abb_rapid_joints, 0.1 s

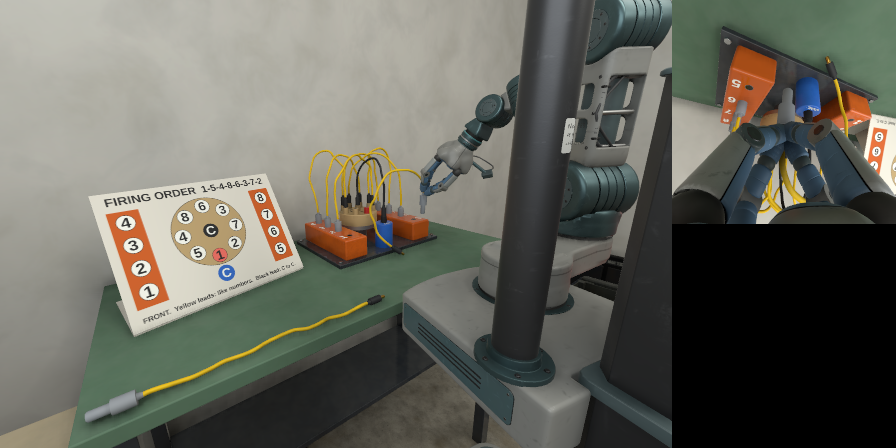R joints 84 -67 -10 129 -34 29 -75, 463 -104 197, 51 35 -78, -1 91 40, 0, tips 0 -6 159, 10 0 159, 0 12 158, -12 0 158. Torso joints 577. Base. Camera -284 476 355, 90 -33 -27, -36 -93 -5
MoveAbsJ [83.7,-67.5,-9.6,128.7,-33.5,29.4,-75.2], vmax, fine, tool0;
g_MoveTo 0.0;
Set_thumb [0.0,-6.1,159.2];
Set_index [10.0,0.0,159.2];
Set_middle [0.0,12.5,158.0];
Set_ring [-12.1,0.0,158.2];
Set_torso [577.1];
Set_base [0.0,0.0,0.0];

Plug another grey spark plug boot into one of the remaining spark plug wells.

MoveAbsJ [79.0,-63.8,-3.7,126.0,-28.1,24.0,-65.8], vmax, fine, tool0;
Set_thumb [0.0,26.4,134.7];
Set_index [-34.5,0.0,121.2];
Set_middle [0.0,-28.5,124.0];
Set_ring [29.4,0.0,123.2];
